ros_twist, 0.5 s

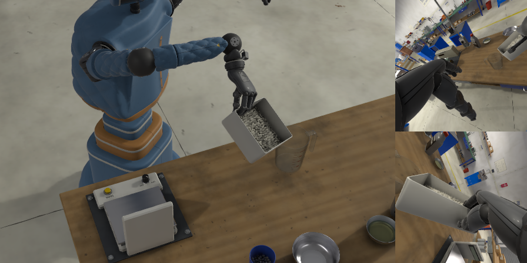R 635 -222 1110, -7 -41 -91, 93 -35 9, 0, tips 11 39 123, 24 52 122, 6 55 126, -14 62 122. L 501 138 1311, 0 0 -100, -100 0 0, 96, tips 17 13 122, 29 -106 123, 6 -107 125, -18 -107 121. Camera 1144 -1493 2390, -32 62 -71, 88 47 1

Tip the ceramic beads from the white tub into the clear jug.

right_twist: {linear: {x: 0.090, y: -0.032, z: 0.056}, angular: {x: -0.21, y: 0.13, z: 0.66}}
right_gripper: {position: 0.001}
right_thumb: {thumb_x: 0.000, thumb_y: 0.000, thumb_z: 0.000}
right_index: {index_x: 0.000, index_y: 0.000, index_z: 0.000}
right_middle: {middle_x: 0.000, middle_y: 0.000, middle_z: 0.000}
right_ring: {ring_x: 0.000, ring_y: 0.000, ring_z: 0.000}
left_twist: {linear: {x: 0.000, y: 0.000, z: 0.000}, angular: {x: 0.00, y: 0.00, z: 0.00}}
left_gripper: {position: 0.096}
left_thumb: {thumb_x: 0.000, thumb_y: 0.000, thumb_z: 0.000}
left_index: {index_x: 0.000, index_y: 0.000, index_z: 0.000}
left_middle: {middle_x: 0.000, middle_y: 0.000, middle_z: 0.000}
left_ring: {ring_x: 0.000, ring_y: 0.000, ring_z: 0.000}
